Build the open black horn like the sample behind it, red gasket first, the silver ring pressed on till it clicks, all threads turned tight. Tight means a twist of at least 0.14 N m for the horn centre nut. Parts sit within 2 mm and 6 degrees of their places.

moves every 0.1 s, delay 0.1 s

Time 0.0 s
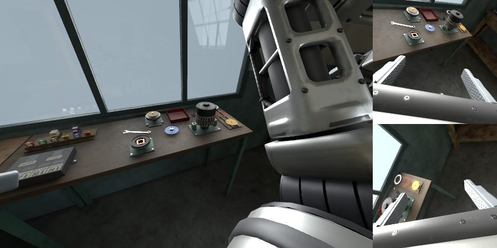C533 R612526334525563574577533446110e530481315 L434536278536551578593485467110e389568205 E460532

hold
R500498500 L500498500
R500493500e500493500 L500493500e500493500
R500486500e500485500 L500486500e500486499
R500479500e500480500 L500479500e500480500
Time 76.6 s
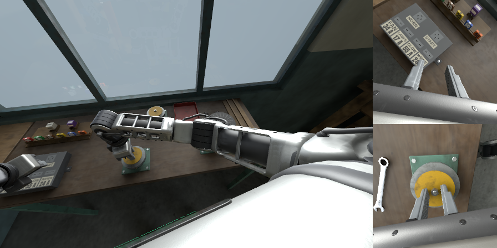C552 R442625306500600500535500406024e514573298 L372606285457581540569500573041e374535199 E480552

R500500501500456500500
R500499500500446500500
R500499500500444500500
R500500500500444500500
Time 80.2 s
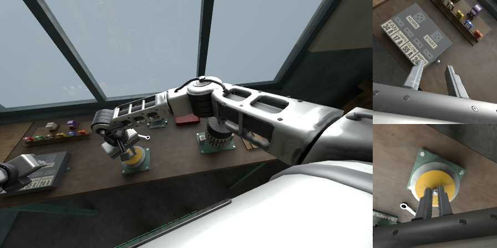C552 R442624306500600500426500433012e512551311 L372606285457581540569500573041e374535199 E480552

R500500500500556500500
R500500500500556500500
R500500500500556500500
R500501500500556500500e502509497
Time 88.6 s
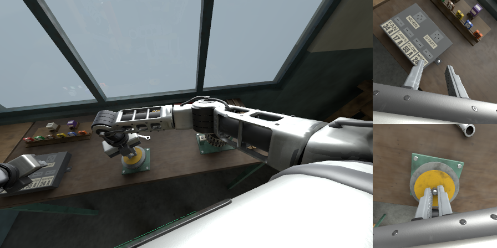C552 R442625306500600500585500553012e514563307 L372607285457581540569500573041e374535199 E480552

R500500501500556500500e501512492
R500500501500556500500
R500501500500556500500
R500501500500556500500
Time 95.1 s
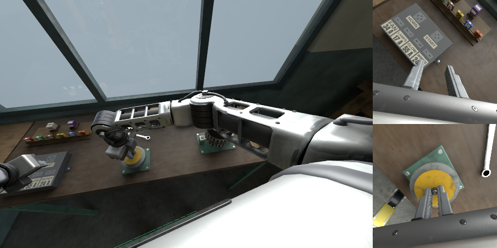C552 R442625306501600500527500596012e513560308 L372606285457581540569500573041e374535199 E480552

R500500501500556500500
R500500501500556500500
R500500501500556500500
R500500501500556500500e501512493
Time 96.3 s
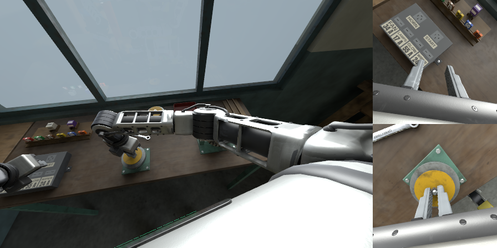C552 R442625305500600500594500467012e514568304 L372606285457581540569500573041e374535199 E480552

hold
hold
R500495500
R500486500
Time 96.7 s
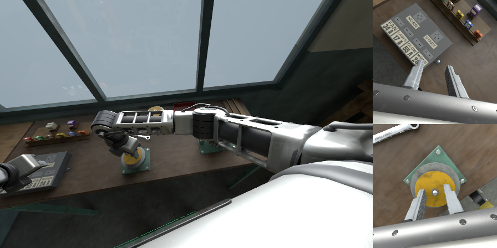C552 R442625306500600500594500466035e514568304 L372606285457581540569500573041e374535199 E480552

R502475500500500502504
R506466500502500505500
R510466502504500509506
R513472502506500512500
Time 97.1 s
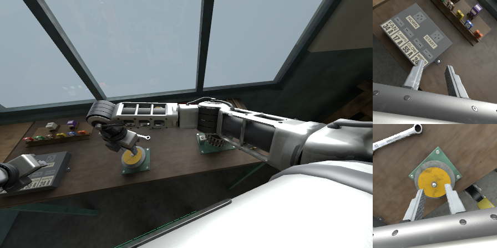C552 R444613306494600503594506466045e518565307 L372606285457581540569500573041e374535199 E480552

R515478502507500514506
R516479502507500514500
R516479502507500514506
R515479502507500514500
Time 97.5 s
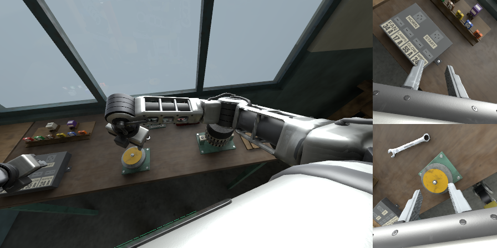C552 R450603307474596513590529468057e532567313 L372606285457581540569500573041e374535199 E480552

R513482501506500512503
R510487501504500509500
R506492501502500505500
R502497500501499502500
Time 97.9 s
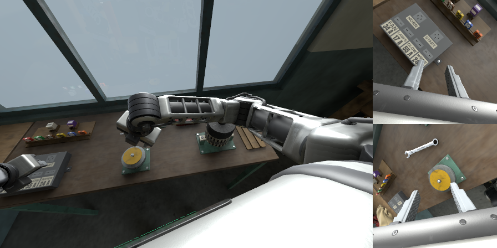C552 R456596307459589520584546471060e544568315 L372606285457581540569500573041e374535199 E480552

hold
R500500500500500500500
R500500500
hold
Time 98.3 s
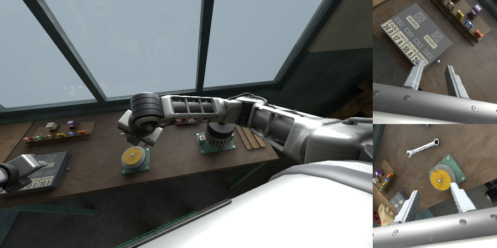C552 R456595307458588521584547472060e546568315 L372606285457581540569500573041e374535199 E480552

hold
hold
hold
hold
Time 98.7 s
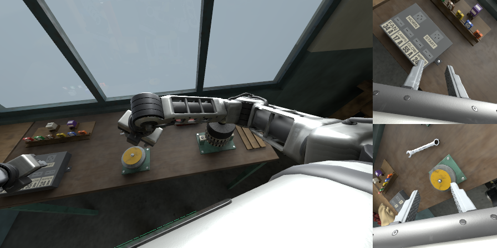C552 R456596307458588521584547472060e546568315 L372606285457581540569500573041e374535199 E480552

hold
hold
hold
hold
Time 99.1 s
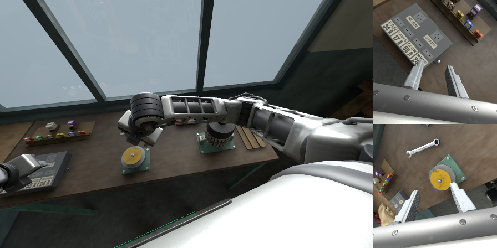C552 R456596307458588521584547472060e546568315 L372606285457581540569500573041e374535199 E480552

done
